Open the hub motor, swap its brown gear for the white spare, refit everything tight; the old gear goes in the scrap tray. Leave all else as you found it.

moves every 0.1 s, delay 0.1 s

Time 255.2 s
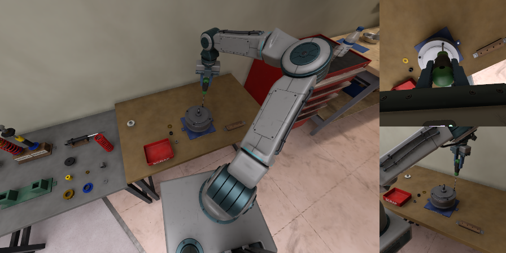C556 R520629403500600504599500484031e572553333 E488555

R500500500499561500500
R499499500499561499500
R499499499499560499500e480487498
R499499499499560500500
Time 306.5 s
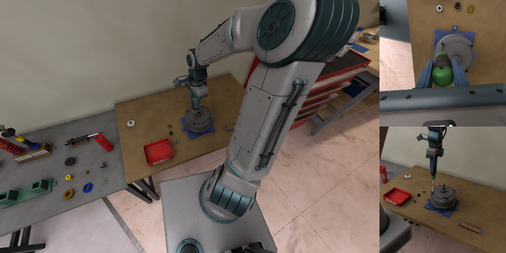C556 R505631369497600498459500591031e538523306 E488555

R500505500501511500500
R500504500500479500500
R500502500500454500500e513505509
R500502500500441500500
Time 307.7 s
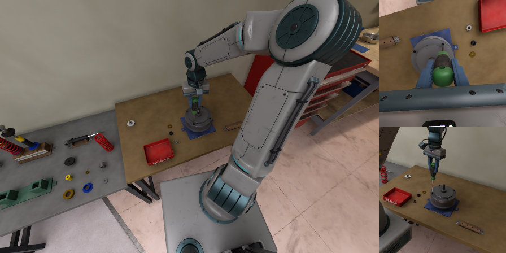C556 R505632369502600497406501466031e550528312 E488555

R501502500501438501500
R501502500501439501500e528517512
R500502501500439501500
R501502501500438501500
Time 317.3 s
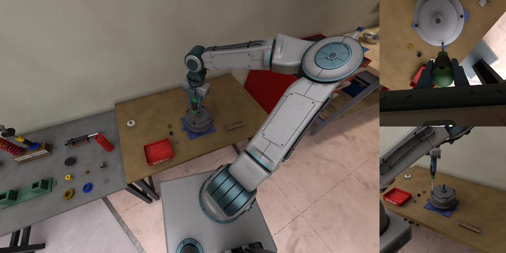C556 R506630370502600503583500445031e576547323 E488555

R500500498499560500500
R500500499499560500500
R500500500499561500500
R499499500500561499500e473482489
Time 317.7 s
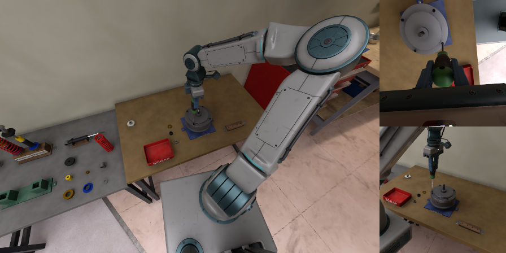C556 R506630369503600500512500401031e566537318 E488555

R499499500499560499500
R499500500499560500500
R500500500500560500500
R499499500500560500500e479489490
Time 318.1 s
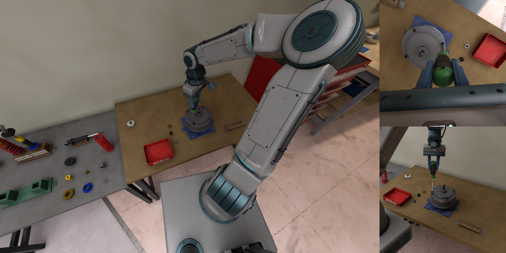C556 R505630369503600497432500427031e555530313 E488555

R499499500499560500500
R500500500499560500500
R500500500499560500500e483492492
R500500500500560500500
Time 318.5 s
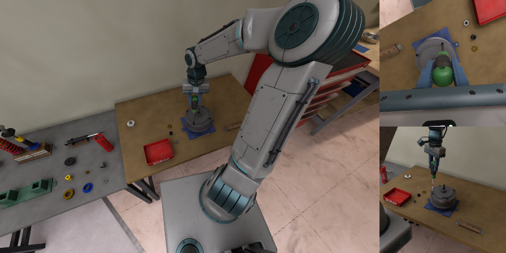C556 R505630369500600496400500504031e546525309 E488555

R501500500500560500500
R500500500499560500500e486495492
R499499500499561500500
R500500500499561500500
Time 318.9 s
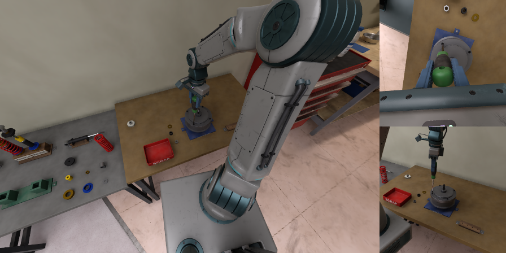C556 R505630369497600498438500579031e540523306 E488555

R500500500500560500500e489496493
R500500500500560499500
R501501500499560499500
R501503500500556500500
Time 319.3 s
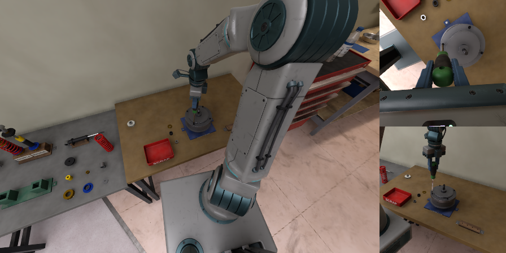C556 R505630369496600501520500598031e535521303 E488555

R500505499500537500500
R500506499500511500500
R500504500500478500500e507503505
R500502500500454500500e513504507
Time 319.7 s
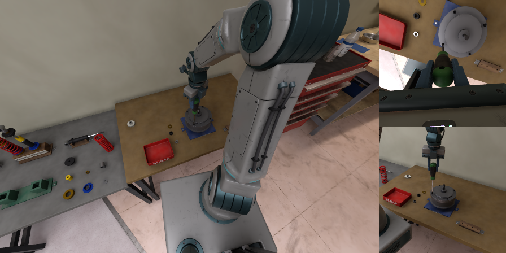C556 R505632369498600503567499575031e532521302 E488555

R500502500500442500500
R500502500500438500500
R500502500500438500500
R500502500500438500500
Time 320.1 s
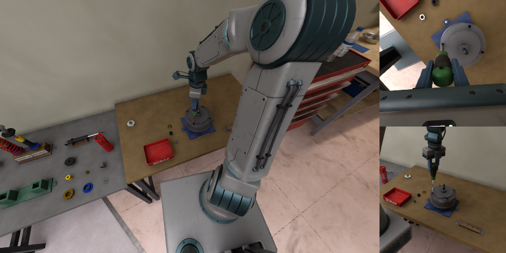C556 R505632369497600501500499600031e536522305 E488555

R500501500500439501500e517507510
R500501500500439501500
R500501500500438501500
R500501500500438500500e520508511
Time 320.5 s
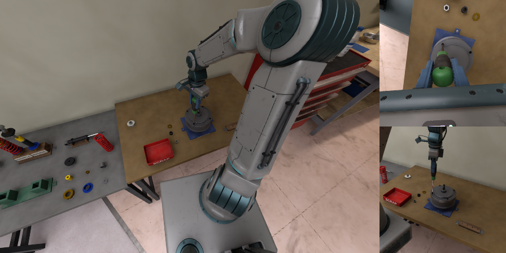C556 R505632369498600497424500565031e542524308 E488555

R500501500501438500500
R501501500500439501500
R501501500500439501500e523511511
R500501500500439501500
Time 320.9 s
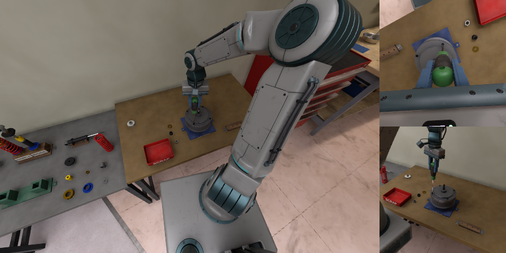C556 R505632369501600497401501483031e549527312 E488555

R501501500500438501500
R501501500500438501500e527517511
R500501500500439501500
R501501501500439501500
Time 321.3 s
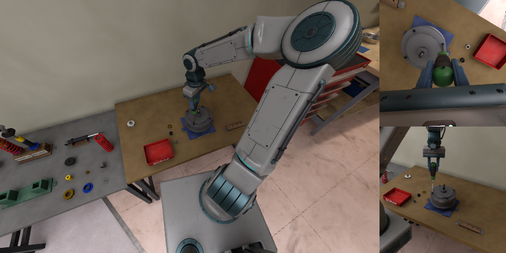C556 R506632369504600499449501414031e559532316 E488555

R501501501500439501500e530523513
R501501500500439501500
R501501501500439501500
R500501501500439501500e527528514
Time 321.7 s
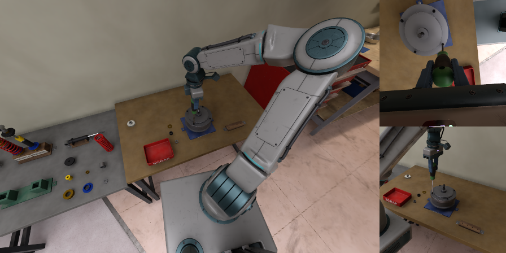C556 R506632370504600502533500405031e570541321 E488555

R500501501500439501500
R500501500500439501500
R501501500500439501500e523533513
R500501500501439501500
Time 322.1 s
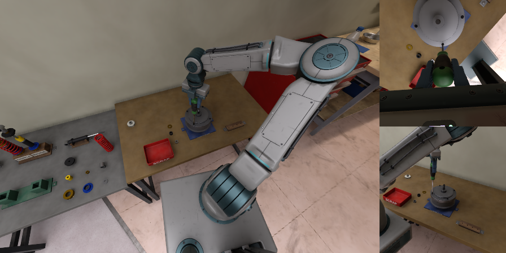C556 R506632370502600504593500464031e579552326 E488555

R501501501500439501500
R500501501500439501500e515534513
R500501501500440500500
R500501500501444500500e509531512
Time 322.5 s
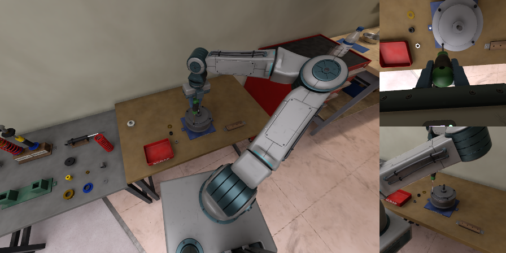C556 R506632370498600503587500548031e586565331 E488555

R501501500501464501500
R501501500500485500500
hold
hold
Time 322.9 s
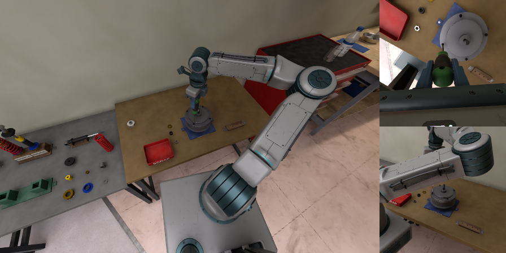C556 R506632370496600502550500587031e589573334 E488555

R501496500500525500500
R501492500500549500500
R500492500500560499500e489466486
R499497499499560499500e487469488
